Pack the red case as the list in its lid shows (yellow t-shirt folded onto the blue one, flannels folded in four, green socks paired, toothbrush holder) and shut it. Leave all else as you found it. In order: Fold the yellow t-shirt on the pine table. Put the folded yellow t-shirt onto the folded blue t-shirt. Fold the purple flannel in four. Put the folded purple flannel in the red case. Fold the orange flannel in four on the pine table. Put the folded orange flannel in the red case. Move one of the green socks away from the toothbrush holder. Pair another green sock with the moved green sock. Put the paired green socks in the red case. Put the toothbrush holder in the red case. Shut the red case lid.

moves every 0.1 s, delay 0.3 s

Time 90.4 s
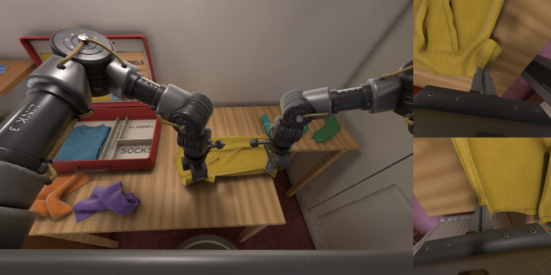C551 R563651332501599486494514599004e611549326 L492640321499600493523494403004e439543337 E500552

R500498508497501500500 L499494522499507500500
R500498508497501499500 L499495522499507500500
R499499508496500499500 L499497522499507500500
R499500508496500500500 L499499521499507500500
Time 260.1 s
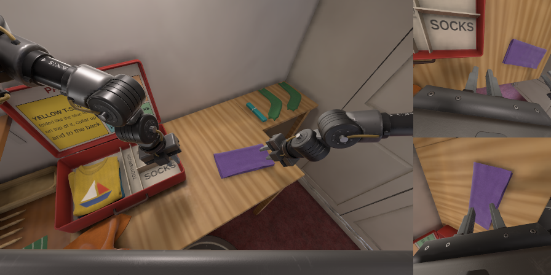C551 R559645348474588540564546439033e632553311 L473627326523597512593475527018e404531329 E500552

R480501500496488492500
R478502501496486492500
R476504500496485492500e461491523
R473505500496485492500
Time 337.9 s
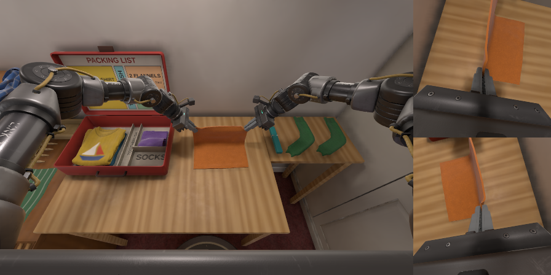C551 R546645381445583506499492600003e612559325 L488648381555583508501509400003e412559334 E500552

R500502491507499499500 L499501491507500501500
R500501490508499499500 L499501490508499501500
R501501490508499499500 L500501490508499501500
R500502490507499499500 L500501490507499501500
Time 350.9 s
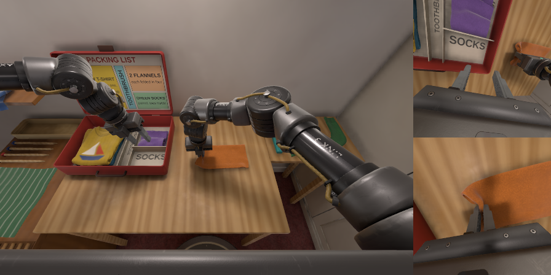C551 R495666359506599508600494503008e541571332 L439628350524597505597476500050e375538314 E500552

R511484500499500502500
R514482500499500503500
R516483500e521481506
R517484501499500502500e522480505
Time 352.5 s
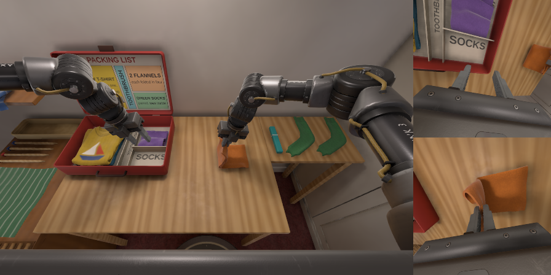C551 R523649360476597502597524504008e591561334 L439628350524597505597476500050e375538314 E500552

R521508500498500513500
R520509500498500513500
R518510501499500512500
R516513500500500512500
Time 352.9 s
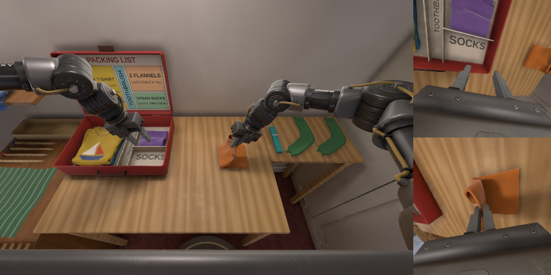C551 R532651361459591499591541503008e607567327 L439628350524597505597476500050e375538314 E500552

R516514500500500512500
R514514500500500512500
R512513501500500511500
R510513500500500508500
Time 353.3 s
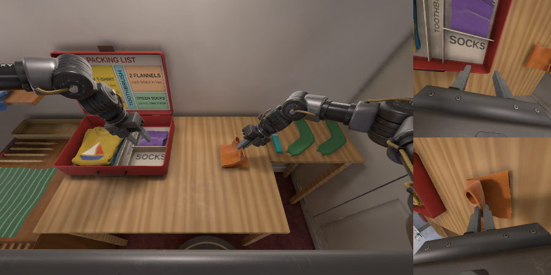C551 R539656361444583498583556503007e617573320 L439628350524597505597476500050e375538314 E500552

R508511500500500506500
R506510500500500505500
R506510500500500504500
R505510500500500504500
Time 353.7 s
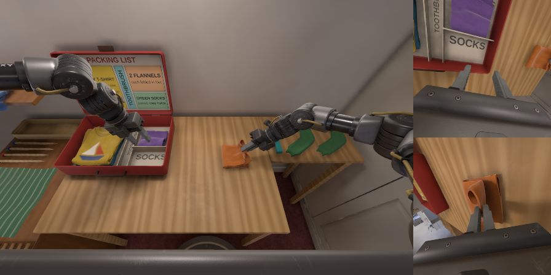C551 R543662361434575498575566503007e620579316 L439628350524597505597476500050e375538314 E500552

R504509500500500504500
hold
hold
hold
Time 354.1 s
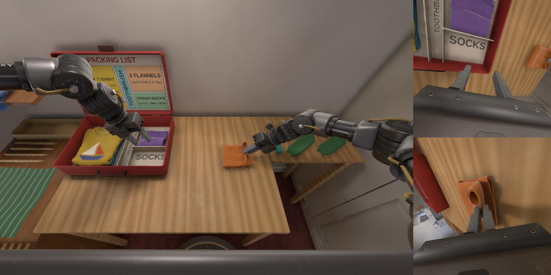C551 R546666361430571498571570503007e621582314 L439628350524597505597476500050e375538314 E500552

R500500500
L503500500
R501500499500501498500 L511502501
R502499499499501496506 L519504502
R502498500499500496500 L523505503500500501500
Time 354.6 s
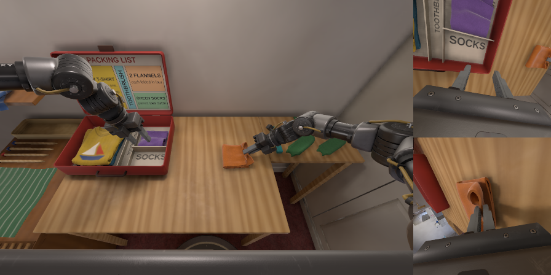C551 R546666361430571498571570503007e621583314 L439628350524597505597476500050e375538314 E500552

R502499500500500496513 L524505503499500501500
R502499499500500495500 L523505502
R501498500500500495506 L523504502499500500503e520500513
R500498500500500495500 L523504502e520498512
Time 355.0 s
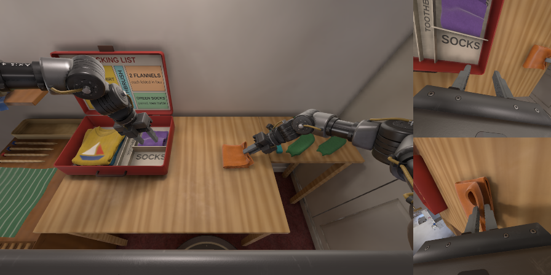C551 R547666361434575498575566502020e621581315 L448630352523597505597477500050e382539319 E500552

R500500499500500496500 L523504503e521501512
L523505503
R501499501500500499500 L523505503500500501500
R502499500 L522505502
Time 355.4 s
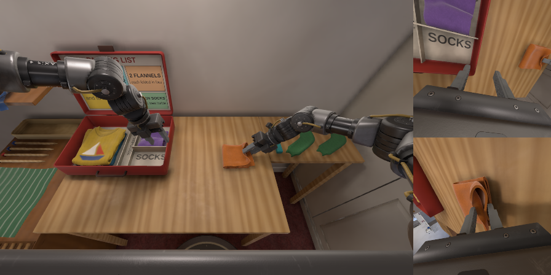C551 R547665361439579498579561502026e620579316 L457632353523597504597477500053e391539325 E500552

R503497500 L523504502500501500500
R506495500 L523504502499501500500
R509492500 L523504503
R511491500 L523504503
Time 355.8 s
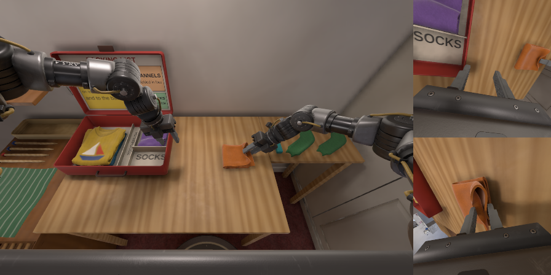C551 R548665361440580498580560502026e620578316 L467634354522597503597478500053e400541329 E500552

R512490500 L523504502
R511489500 L522504502500500500500
R510488500 L522505502
R510488499500500498500 L522505503499500501500
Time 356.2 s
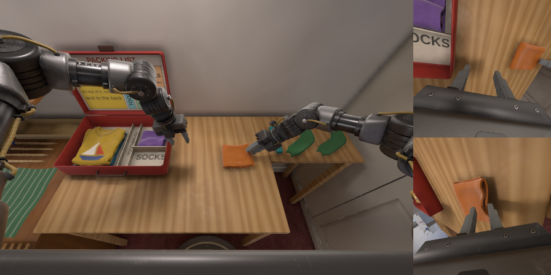C551 R552662361440580498580560502026e623576315 L476636355522598502598478500053e409543333 E500552

R511486498500500496503 L523505503499500501503
R511484497500500496500 L523504503
R511483495500500496500 L523504502e522501504
R510481493500500496500 L523504502
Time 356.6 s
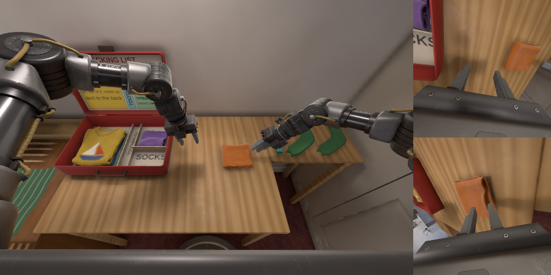C551 R556656361442581498581558502026e626572313 L486638356521598501598479500053e419545335 E500552

R510480492500500496500 L523505502500500500500
R511479492500500496500 L523505502
R510480493500500496500 L520503503
R506488496 L511502501500500500500
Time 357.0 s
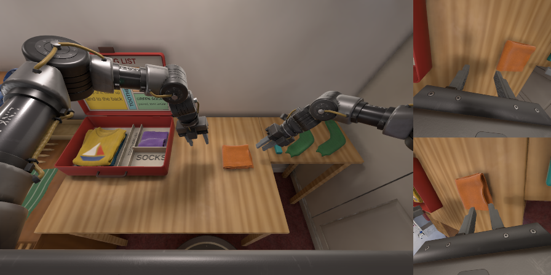C551 R561650358447585499585553502029e630567311 L496641357521598500598479500056e429548337 E500552

L503501500
hold
hold
L512509501
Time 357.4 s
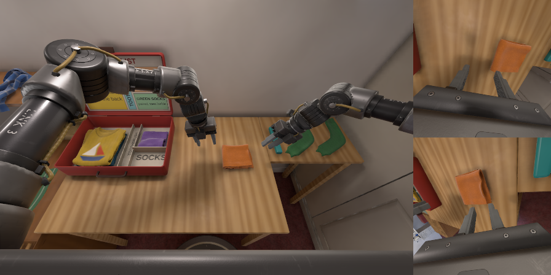C551 R563644357450586499586550502029e632563310 L501642358521598500598479500056e434549337 E500552

L524518502
L530523501
R501500500 L528522502
L525521502
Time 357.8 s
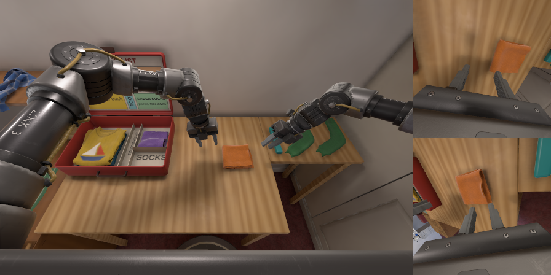C551 R564644357450586499586550502029e633563310 L506646358521598500598479500056e439552337 E500552

L521520502
L518519501
L516518501
L512517501
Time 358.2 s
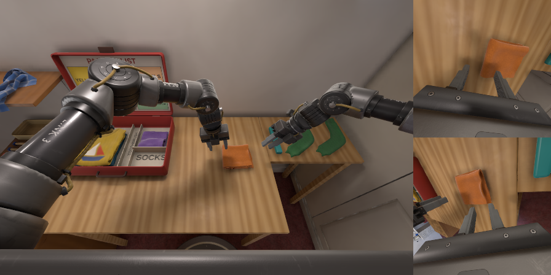C551 R564644357450586499586550502029e633563310 L516655359521598500598479500056e451560336 E500552

L509516501500500500500
L505516500
L503515499
L502515499
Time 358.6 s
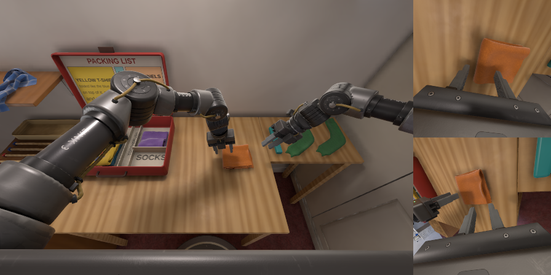C551 R564644357450586499586550502029e632563310 L522662360521598500598479500056e459566334 E500552

L502514500
L502512500
L501510500
L500507500
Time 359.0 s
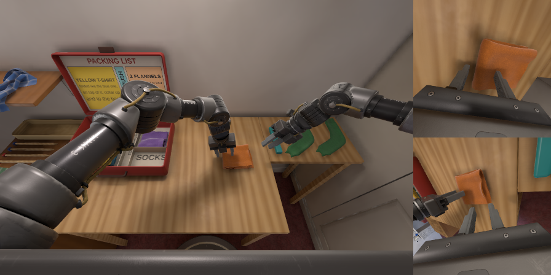C551 R564644357450586499586550502029e633563310 L523668359521598500598479500056e462570332 E500552

L500506500
L500505500
hold
L500502500
